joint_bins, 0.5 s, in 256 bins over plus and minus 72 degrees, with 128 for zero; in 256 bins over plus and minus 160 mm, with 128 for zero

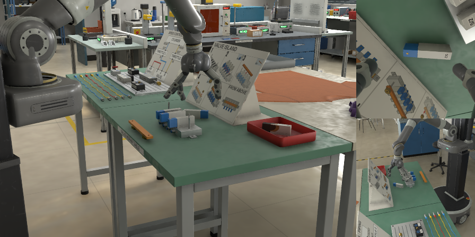R joints 9 54 25 78 -42 51 -112, 764 81 901, 18 2 -98, -53 84 -8, 115, tips 0 -70 176, 30 125 157, 0 68 178, -30 118 163. Torso joints 788. Camera -409 -1048 1289, 65 70 -29, 73 -69 -1

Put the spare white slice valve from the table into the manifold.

119 143 126 103 125 158 111 194 128 128 128 128 128 128 128 128 128 128 128 128 128
